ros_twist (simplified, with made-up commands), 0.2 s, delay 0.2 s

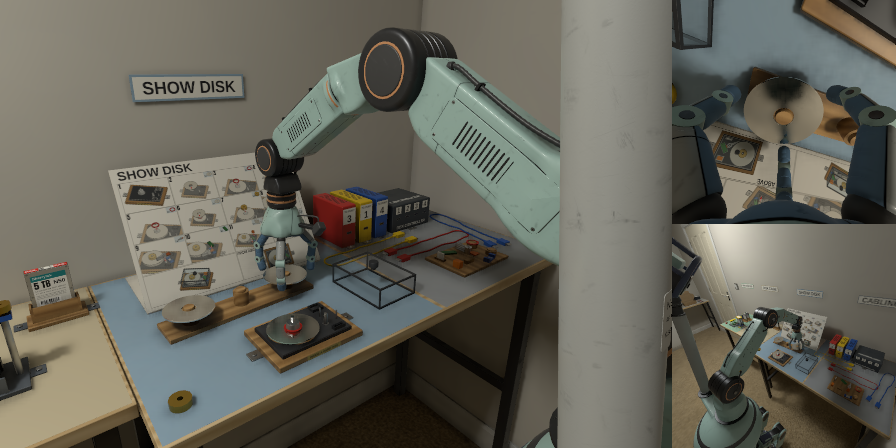R 585 51 48, 0 0 -100, 10 99 0, 105, tips 0 -61 147, 52 30 147, -52 30 147. Base. Camera -146 457 464, 75 -56 -35, -60 -80 0

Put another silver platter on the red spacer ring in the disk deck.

twist: {linear: {x: 0.000, y: 0.000, z: 0.000}, angular: {x: 0.00, y: 0.00, z: 0.00}}
gripper: {position: 0.103}
thumb: {thumb_x: 0.000, thumb_y: 0.014, thumb_z: -0.001}
index: {index_x: -0.011, index_y: -0.005, index_z: 0.000}
middle: {middle_x: 0.011, middle_y: -0.005, middle_z: 0.000}
cmd_vel: {linear: {x: 0.000, y: 0.000}, angular: {z: 0.00}}
